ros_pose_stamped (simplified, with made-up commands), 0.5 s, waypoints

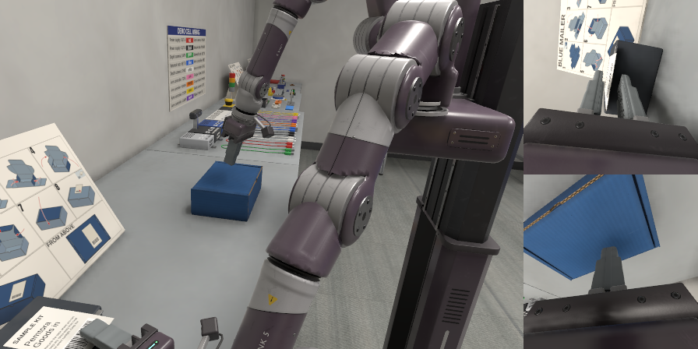R 421 -123 151, 27 -9 -96, 32 95 1, 0. L 476 467 74, 94 -35 -1, 0 1 -100, 24. Base. Camera 222 813 478, 11 -93 -36, -99 -14 6
right_pose: {position: {x: 0.4212, y: -0.1232, z: 0.1507}, orientation: {x: 0.163, y: 0.976, z: -0.020, w: 0.140}}
right_gripper: {position: 0.0000}
left_pose: {position: {x: 0.4761, y: 0.4667, z: 0.0744}, orientation: {x: -0.403, y: 0.583, z: -0.578, w: 0.403}}
left_gripper: {position: 0.0240}
base: {forward: 0.0000, left: 0.0000, turn_left: 0.000}

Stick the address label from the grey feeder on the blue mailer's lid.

right_pose: {position: {x: 0.4210, y: -0.1233, z: 0.1508}, orientation: {x: 0.163, y: 0.976, z: -0.020, w: 0.140}}
left_pose: {position: {x: 0.4815, y: 0.4673, z: 0.0730}, orientation: {x: -0.406, y: 0.582, z: -0.576, w: 0.405}}
base: {forward: 0.0001, left: 0.0002, turn_left: 0.000}
